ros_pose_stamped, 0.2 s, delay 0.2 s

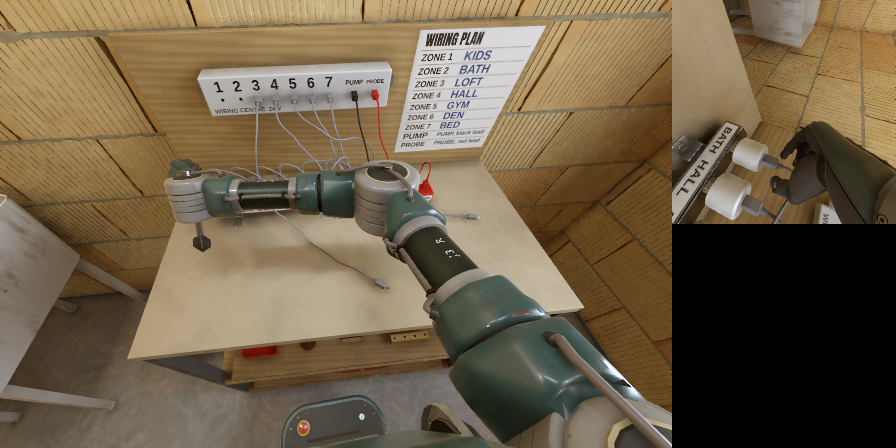R 643 227 146, 81 -29 -51, 31 95 -5, 15, tips 15 26 124, 15 69 125, 6 43 74, -10 40 66, -22 39 59. Base. Head -9 52. Camera 129 -12 577, 60 -9 -79, -15 -99 0
pose: {position: {x: 0.6429, y: 0.2271, z: 0.1459}, orientation: {x: 0.122, y: 0.860, z: -0.099, w: 0.486}}
gripper: {position: 0.0151}
thumb: {thumb_x: 0.0150, thumb_y: 0.0258, thumb_z: 0.1244}
index: {index_x: 0.0153, index_y: 0.0689, index_z: 0.1252}
middle: {middle_x: 0.0062, middle_y: 0.0429, middle_z: 0.0736}
ring: {ring_x: -0.0096, ring_y: 0.0398, ring_z: 0.0657}
little: {little_x: -0.0217, little_y: 0.0387, little_z: 0.0592}
base: {forward: 0.0000, left: 0.0000, turn_left: 0.000}
head: {pan: -0.152, tilt: 0.910}

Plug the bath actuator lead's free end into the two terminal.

pose: {position: {x: 0.5845, y: 0.2384, z: 0.1747}, orientation: {x: 0.164, y: 0.854, z: -0.116, w: 0.481}}
gripper: {position: 0.0168}
thumb: {thumb_x: 0.0150, thumb_y: 0.0243, thumb_z: 0.1243}
index: {index_x: 0.0152, index_y: 0.0695, index_z: 0.1255}
middle: {middle_x: 0.0061, middle_y: 0.0430, middle_z: 0.0738}
ring: {ring_x: -0.0096, ring_y: 0.0398, ring_z: 0.0659}
little: {little_x: -0.0214, little_y: 0.0388, little_z: 0.0586}
head: {pan: -0.153, tilt: 0.909}
